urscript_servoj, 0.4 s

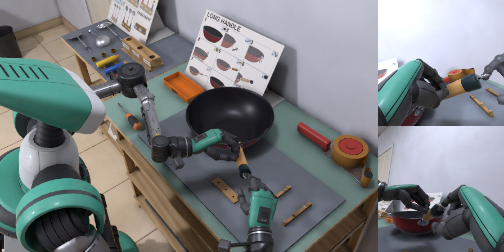R joints 35 28 13 93 121 -73 -37, 562 -225 149, 8 94 -33, 55 23 80, 17, tips 15 24 124, 15 69 125, 7 44 74, -10 40 66, -22 39 60. L joints 107 15 -94 111 7 -87 115, 585 -122 153, 65 -33 -69, -76 -18 -63, 0, tips 19 -40 122, 20 -50 120, 5 -53 121, -12 -53 119, -27 -59 109. Torso joints 108. Base. Camera 262 -768 952, 21 70 -68, 93 -36 -8
servoj([0.6110, 0.4837, 0.2324, 1.6248, 2.1037, -1.2807, -0.6428]) # right
rq_move(210) # right
set_thumb([0.015, 0.024, 0.124]) # right
set_index([0.015, 0.069, 0.125]) # right
set_middle([0.007, 0.044, 0.074]) # right
set_ring([-0.010, 0.040, 0.066]) # right
set_little([-0.022, 0.039, 0.060]) # right
servoj([1.8754, 0.2589, -1.6391, 1.9455, 0.1216, -1.5160, 2.0071]) # left
rq_move(255) # left
set_thumb([0.019, -0.040, 0.122]) # left
set_index([0.020, -0.050, 0.120]) # left
set_middle([0.005, -0.053, 0.121]) # left
set_ring([-0.012, -0.053, 0.119]) # left
set_little([-0.027, -0.059, 0.109]) # left
set_torso([0.108])
set_base([0.000, 0.000, 0.0000])

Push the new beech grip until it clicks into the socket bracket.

servoj([0.6123, 0.4768, 0.2364, 1.6284, 2.1068, -1.2676, -0.6433]) # right
rq_move(185) # right
set_index([0.013, 0.081, 0.126]) # right
set_little([-0.021, 0.039, 0.060]) # right
servoj([1.8853, 0.2550, -1.6552, 1.9517, 0.1385, -1.5116, 1.9675]) # left
set_thumb([0.019, -0.067, 0.107]) # left
set_index([0.020, -0.043, 0.117]) # left
set_little([-0.028, -0.060, 0.109]) # left
